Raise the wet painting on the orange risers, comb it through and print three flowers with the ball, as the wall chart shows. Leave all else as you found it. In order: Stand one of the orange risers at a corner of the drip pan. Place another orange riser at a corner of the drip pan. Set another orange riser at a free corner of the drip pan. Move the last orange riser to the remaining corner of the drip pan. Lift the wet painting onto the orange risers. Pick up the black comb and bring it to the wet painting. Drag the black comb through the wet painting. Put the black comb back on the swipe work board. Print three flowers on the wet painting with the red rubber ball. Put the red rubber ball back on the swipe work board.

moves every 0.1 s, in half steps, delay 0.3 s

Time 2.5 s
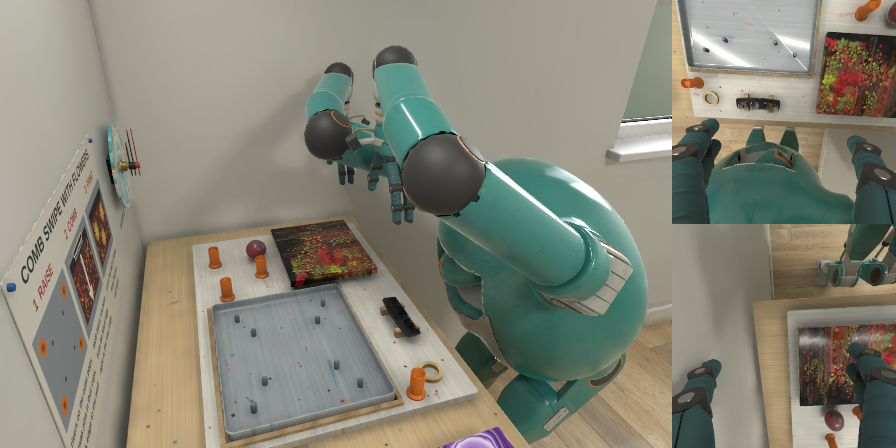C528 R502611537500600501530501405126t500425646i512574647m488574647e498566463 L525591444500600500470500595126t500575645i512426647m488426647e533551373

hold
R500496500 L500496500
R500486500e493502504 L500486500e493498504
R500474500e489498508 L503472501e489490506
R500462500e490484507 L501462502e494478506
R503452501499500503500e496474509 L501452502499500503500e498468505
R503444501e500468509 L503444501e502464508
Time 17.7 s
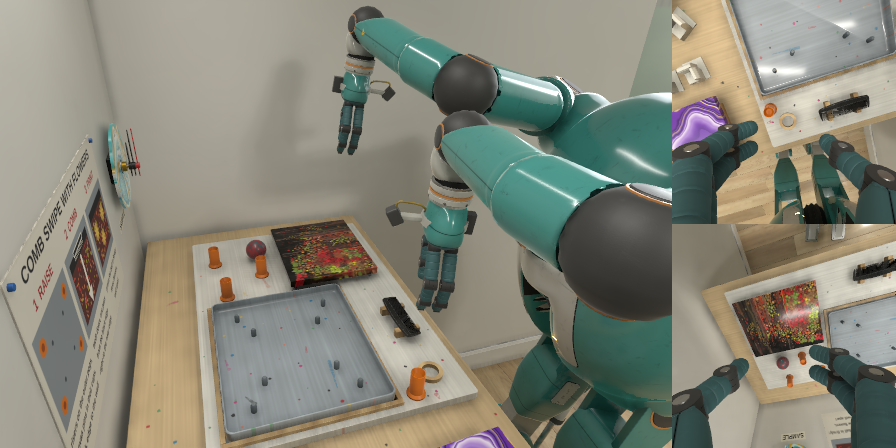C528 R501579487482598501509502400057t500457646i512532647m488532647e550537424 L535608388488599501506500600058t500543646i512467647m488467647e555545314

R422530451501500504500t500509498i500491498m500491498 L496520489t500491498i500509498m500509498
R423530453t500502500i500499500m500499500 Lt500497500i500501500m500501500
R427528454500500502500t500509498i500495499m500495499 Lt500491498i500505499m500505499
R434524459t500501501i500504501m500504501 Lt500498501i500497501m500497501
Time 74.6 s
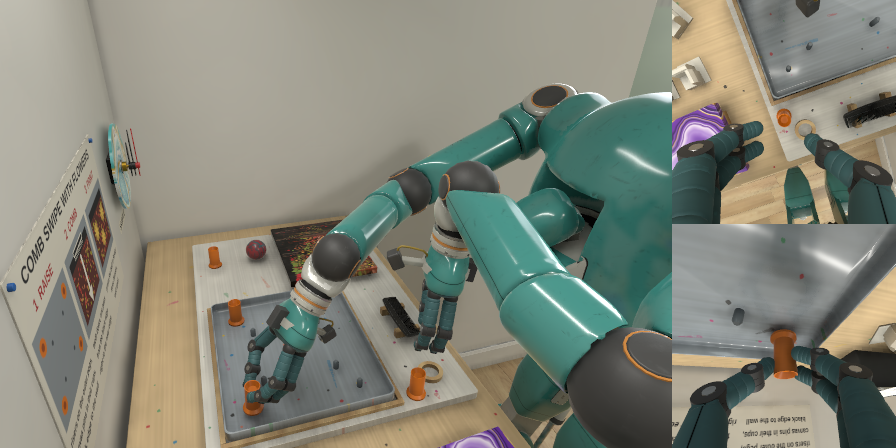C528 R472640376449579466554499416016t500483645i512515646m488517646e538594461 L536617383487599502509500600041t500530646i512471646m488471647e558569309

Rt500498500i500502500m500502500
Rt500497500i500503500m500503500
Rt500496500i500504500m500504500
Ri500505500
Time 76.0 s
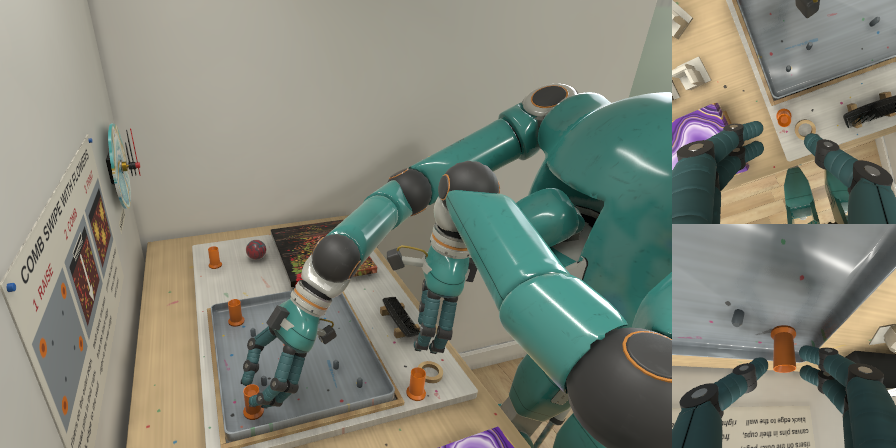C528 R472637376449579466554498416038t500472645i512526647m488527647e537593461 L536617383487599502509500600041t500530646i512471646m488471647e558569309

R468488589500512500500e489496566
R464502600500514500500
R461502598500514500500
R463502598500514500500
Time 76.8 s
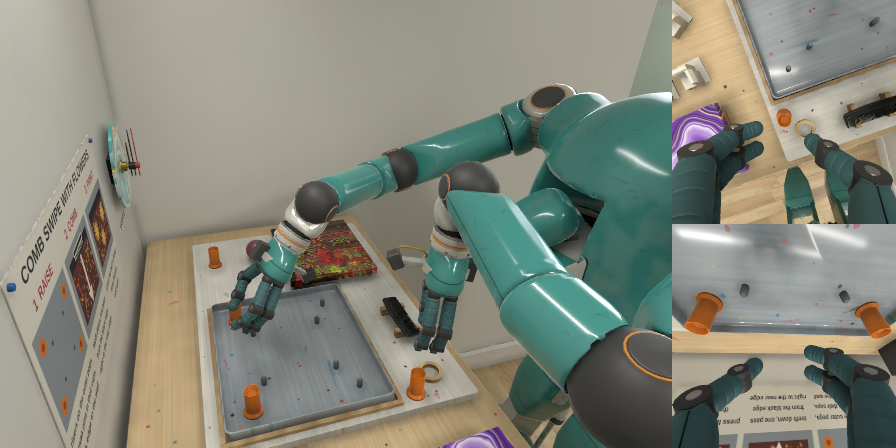C528 R459629412444579475540499408042t500470645i512529647m488529647e535591486 L536617383486599502509500600041t500530646i512471646m488471647e558569309

R463502598500514500500
R464502600500514500500
R464502600500512500500
R462502600500512502500
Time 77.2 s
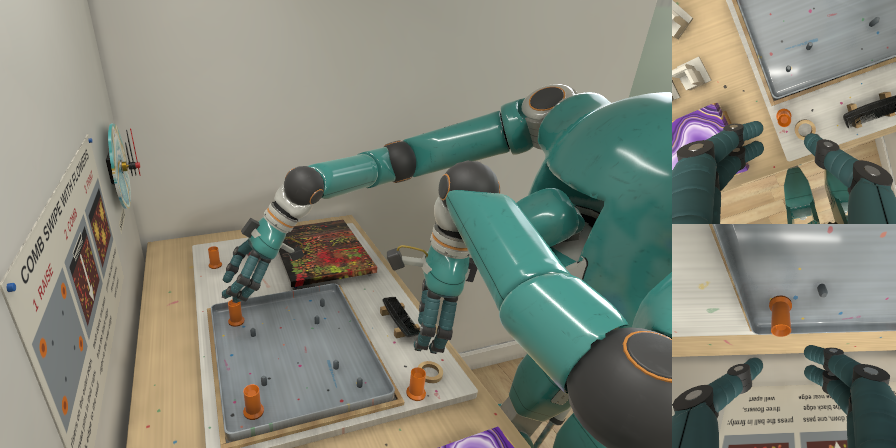C528 R451629434442579481530499405042t500470645i512529647m488529647e537590498 L536617383487599502509500600041t500530646i512471646m488471647e558569309

R464502600502514502500
R463502598502514500500
R463502598500514500500
R465502593500512500500
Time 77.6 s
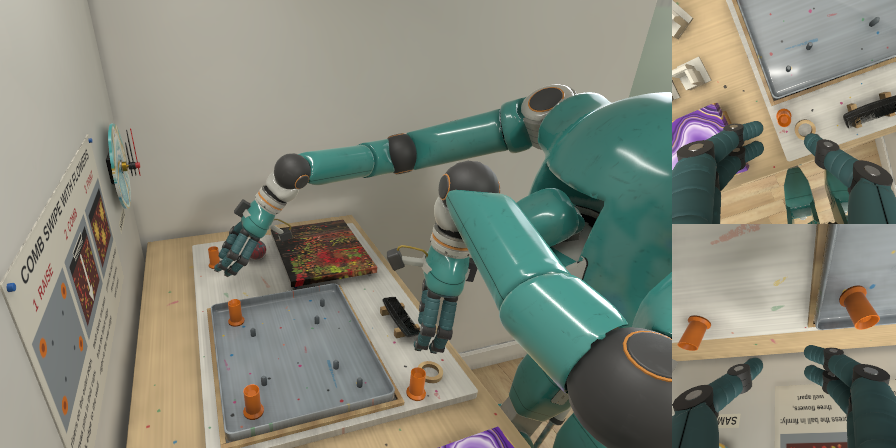C528 R443630456439579487521500402042t500470645i512529647m488529647e539588506 L536617383487599502509500600041t500530646i512471646m488471647e558569309

R469502586500512500500
R475500565500510502500
R484500540
R492498520502502500500
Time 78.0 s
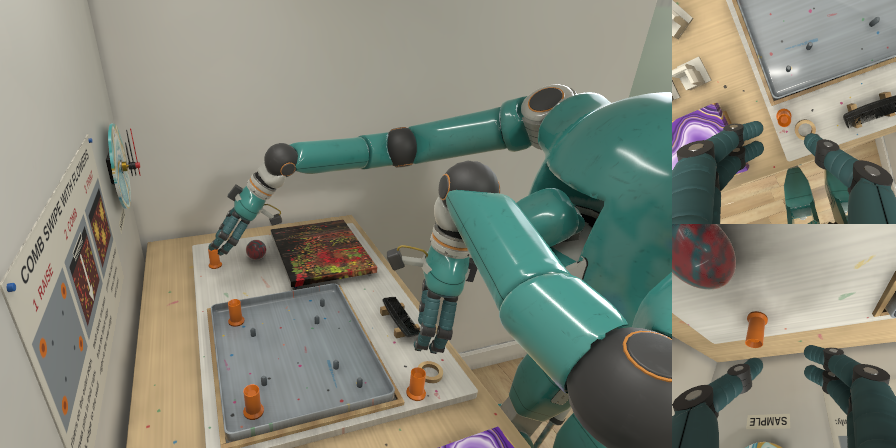C528 R436630477439579493511500401042t500470645i512529647m488529647e540586510 L536617383487599502509500600041t500530646i512471646m488471647e558569309

hold
hold
hold
hold
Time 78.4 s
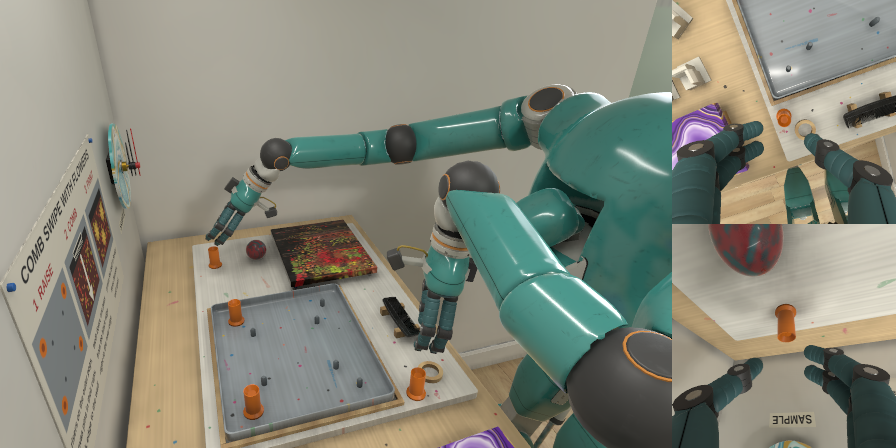C528 R434630483439579495509500400042t500470645i512529647m488529647e540585510 L536617383487599502509500600041t500530646i512471646m488471647e558569309

R497518497
R493534495
R491544496
R493542497t500504500i500496500m500495500
R498536498i500495500
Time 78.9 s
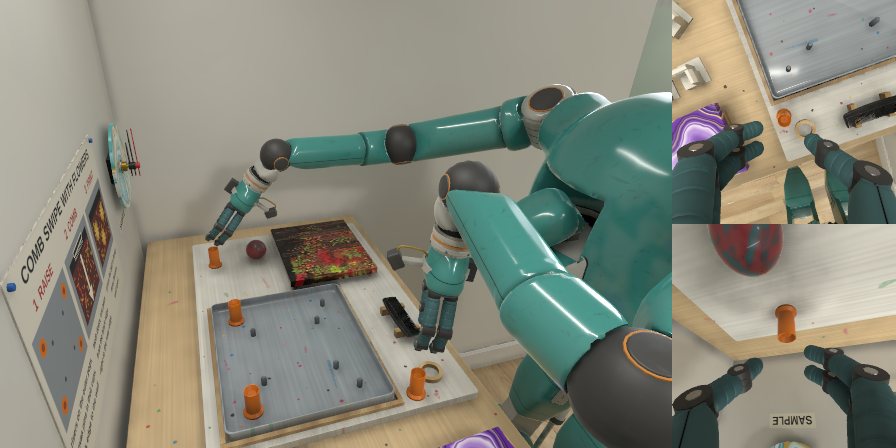C528 R433633483439579495508501400042t500470645i512529647m488529647e540586508 L536617383486599502509500600041t500530646i512471646m488471647e558569309

R500526500t500504500
R500514498t500501500i500499500
Rt500505499i500496499m500495499
Rt500501500i500499500m500499500
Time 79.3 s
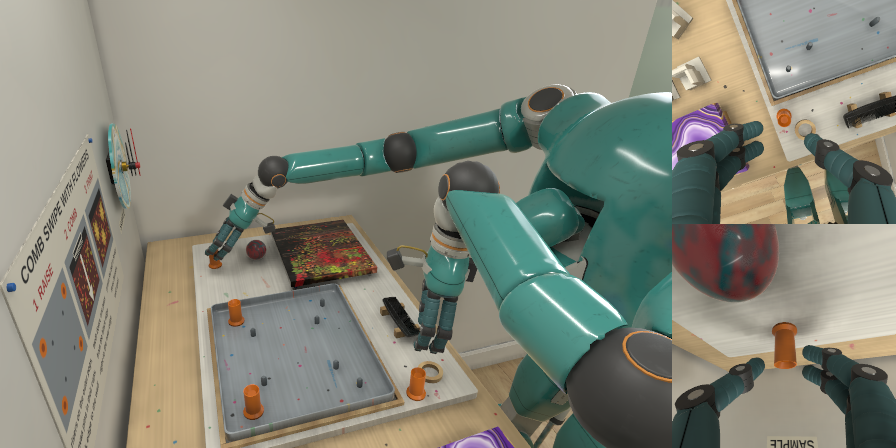C528 R432641482439579495508501400035t500473645i512525647m488525647e539589505 L536617383487599502509500600041t500530646i512471646m488471647e558569309

Rt500504499i500496499m500496499
Rt500503501i500496501m500496501
Rm500496501
Rt500503501i500496501m500496501
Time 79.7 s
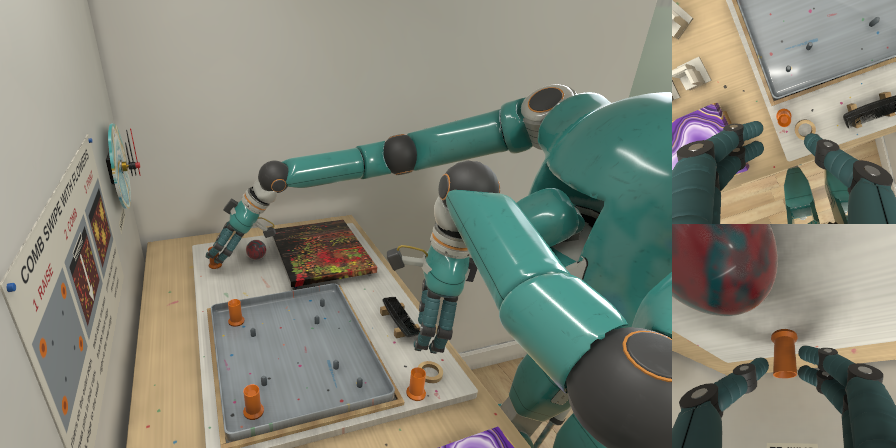C528 R432643482439579495508501400029t500476645i512522646m488522646e539589505 L536617383487599502509500600041t500530646i512471646m488471647e558569309

Rt500505500i500495500m500494500
Rt500505500i500494500m500493499
Rt500501500i500494500m500498499
Ri500497500
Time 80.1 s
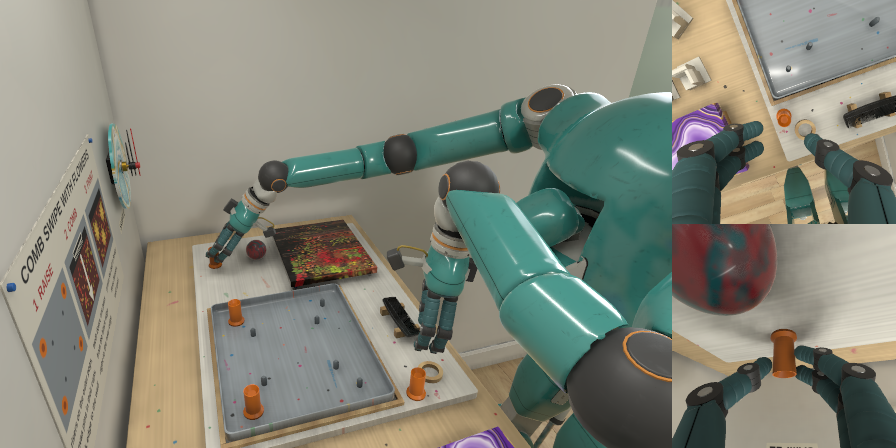C528 R432643482439579495508501400020t500480646i512517647m488517647e539589505 L536617383487599502509500600041t500530646i512471646m488471647e558569309

Rt500506498i500497498m500494498
Rt500511496i500495497m500492497
hold
Rt500509497
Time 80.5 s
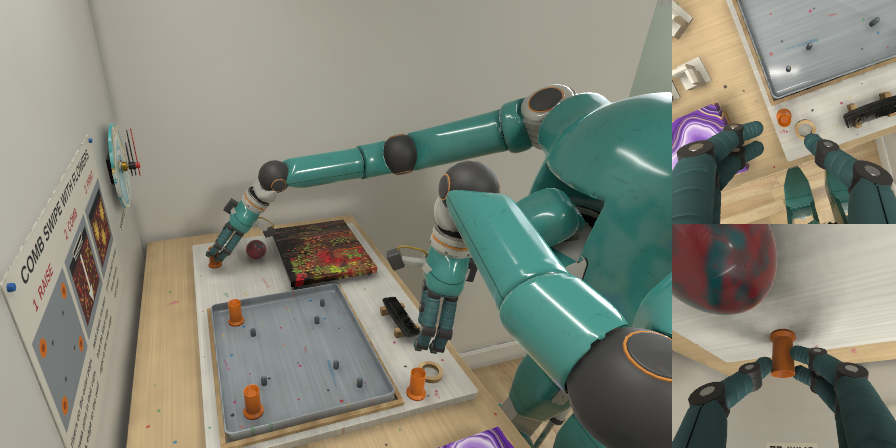C528 R432643482439579495508501400018t500480646i512514647m488516647e539589505 L536617383487599502509500600041t500530646i512471646m488471647e558569309

Rm500492498
hold
hold
R500482500
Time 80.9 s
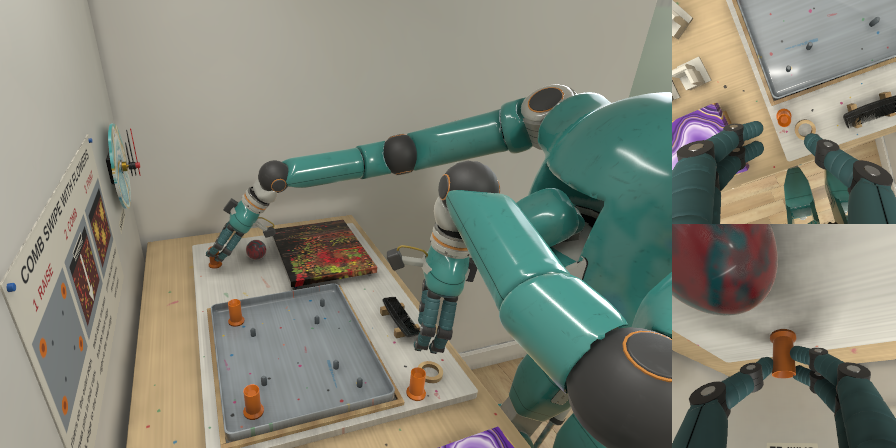C528 R432643482439579495508501400016t500482645i512514646m488515647e539589505 L536617383487599502509500600041t500530646i512471646m488471647e558569309

R500462500
R504440499
R511430494
R536440478500496500500
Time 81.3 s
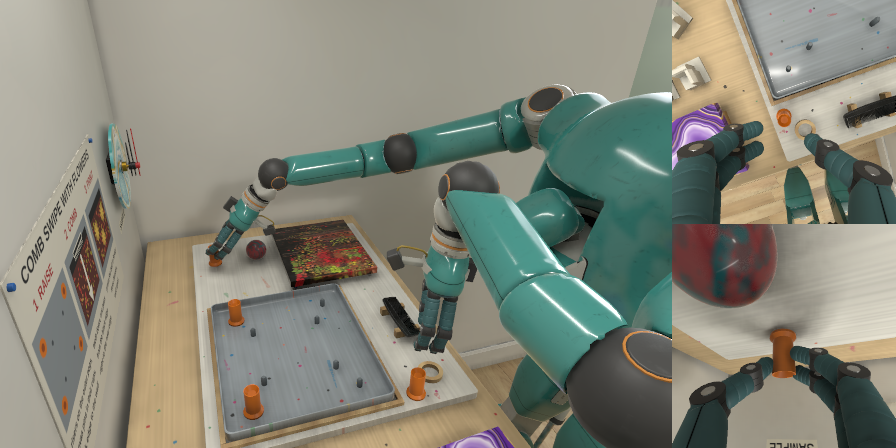C528 R432638482438579495508501400016t500482645i512514646m488515647e539588506 L536617383487599502509500600041t500530646i512471646m488471647e558569309

R564464464500494500500
R580486454498492500500e532508553
R585496449498492500500t500510497i500493498m500491497
R589504446500492498500t500511496m500490496
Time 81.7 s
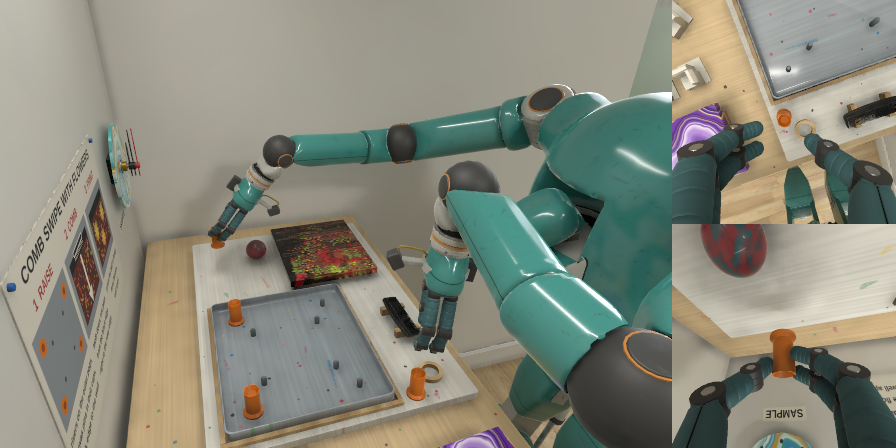C528 R440626477438579494511501401016t500482645i512514646m488515647e542586514 L536617383487599502509500600041t500530646i512471646m488471647e558569309

R589504446500490498500t500512496i500492497m500489496
R589502446500490500500
R587500449500492500500
R587502447498490498500
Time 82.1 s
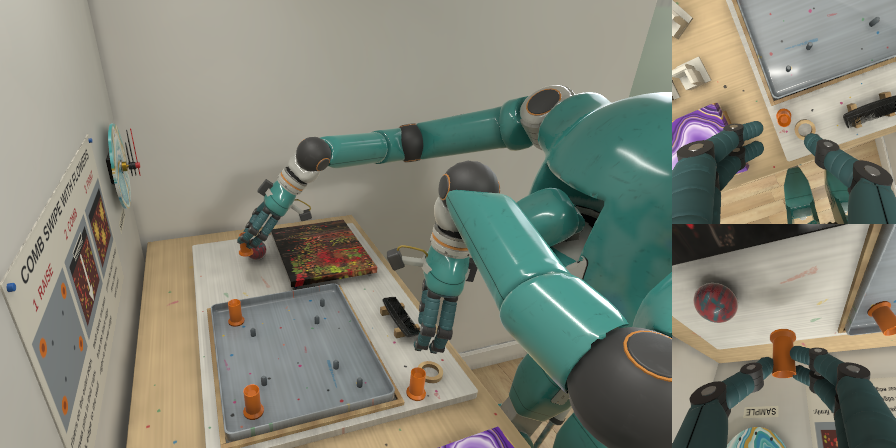C528 R459626465439579490517500402016t500482646i512514647m488515647e548588522 L536617383487599502509500600041t500530646i512471646m488471647e558569309

R585502447498490498500
R587502449500492500500
R585504449500492500500
R578512453500492498500
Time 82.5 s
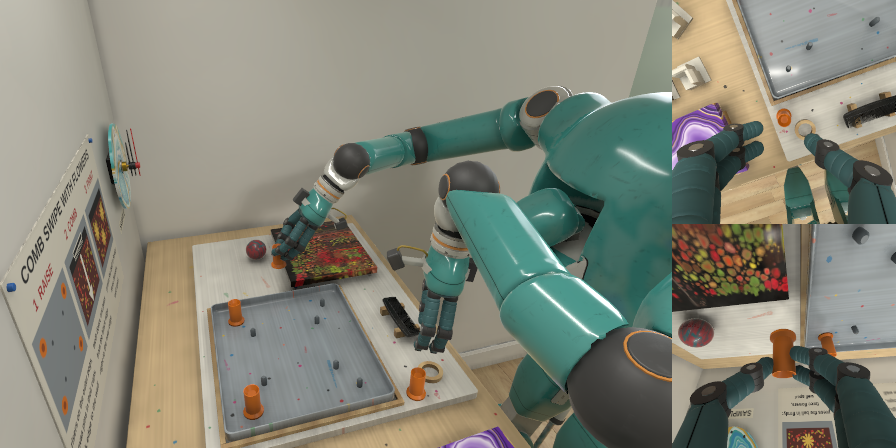C528 R478626454440578485524500403016t500482646i512514646m488515647e552591525 L536617383487599502509500600041t500530646i512471646m488471647e558569309

R565522460500492498500
R540532475
R514530491
R502520500
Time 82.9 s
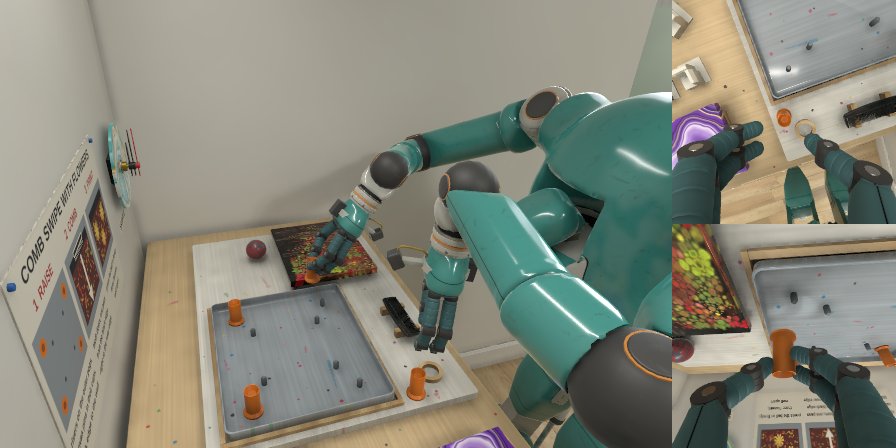C528 R496628443441579482530500405016t500482646i512514646m488515647e553596523 L536617383487599502509500600041t500530646i512471646m488471647e558569309

hold
hold
hold
R500510500500500502500
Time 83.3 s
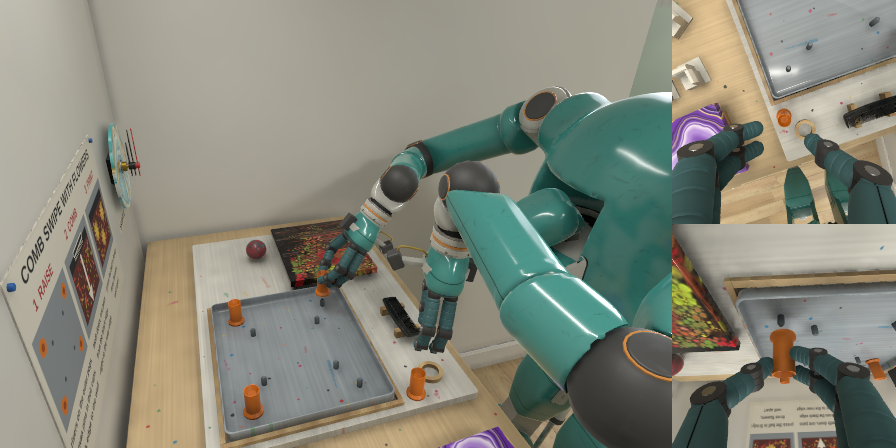C528 R497633442441579481530500405016t500482646i512514646m488515647e555599523 L536617383487599502509500600041t500530646i512471646m488471647e558569309

R498522502501500504500
R500526502
R500520502
R500518500498500500500
R500518500
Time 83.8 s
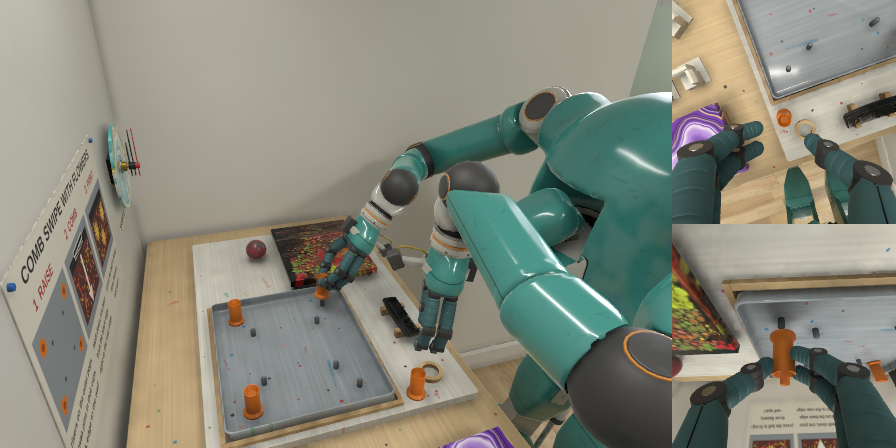C528 R497635442440578482530501405016t500482646i512514646m488515647e556600523 L536617383487599502509500600041t500530646i512471646m488471647e558569309

R500516500
R500512500t500509497i500494498m500492497
Rt500503499i500498499m500497499
R500502500t500499500i500501500m500501500
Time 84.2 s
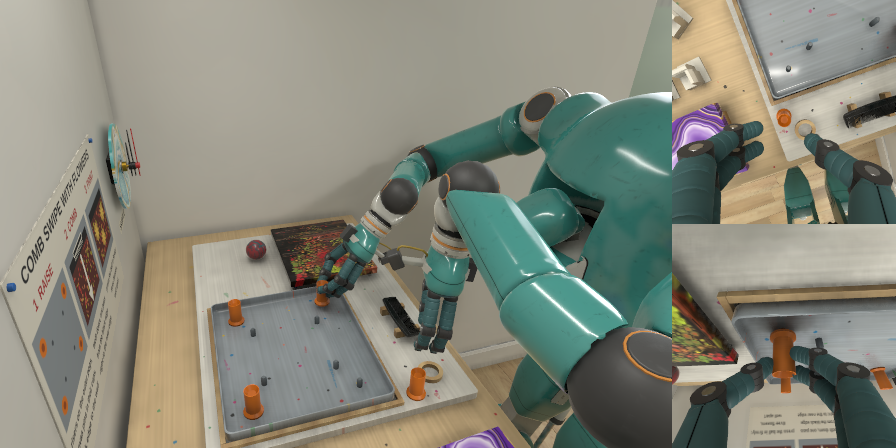C528 R497640443440577481530500405016t500482646i512514646m488515647e558602523 L536617383487599502509500600041t500530646i512471646m488471647e558569309

Rt500498500i500502500m500502500
Rt500497500i500503500m500503500
Rt500496500i500504500m500504500
Rt500495500i500507500m500506500
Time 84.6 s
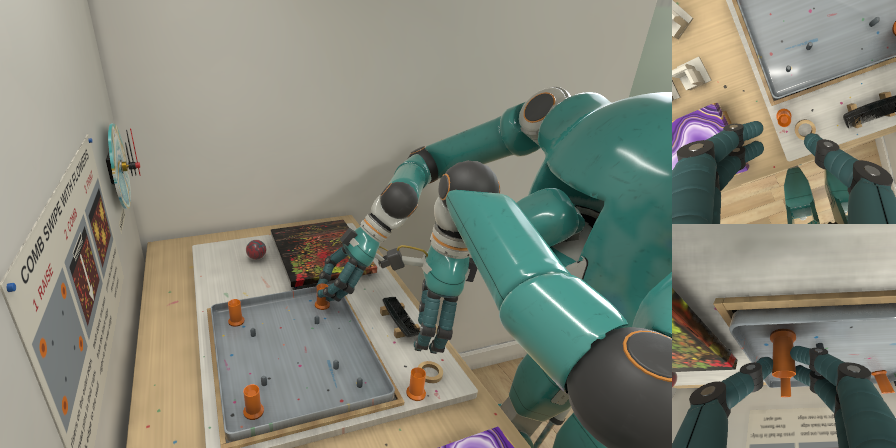C528 R497641443440577481530500405018t500481646i512515647m488516647e558603523 L536617383487599502509500600041t500530646i512471646m488471647e558569309

Rt500498500m500505499
Rm500503499
hold
hold
